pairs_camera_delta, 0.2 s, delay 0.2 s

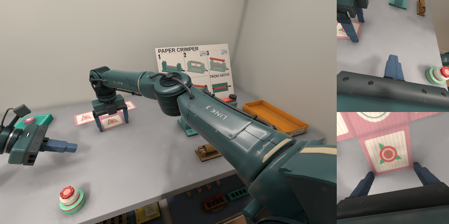R -229 52 620, 0 83 56, 85 -29 45, 97. L -293 109 447, 77 28 58, 39 51 -77, 0. Base. Camera 396, 0 -84 -55

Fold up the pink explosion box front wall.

R: position x=+8 y=+12 z=-19 rotation rx=-0.1 ry=+0.1 rz=+0.6 grip=-3 | L: position x=+0 y=+0 z=+0 | base forward=+0 left=+0 turn_left=+0.0
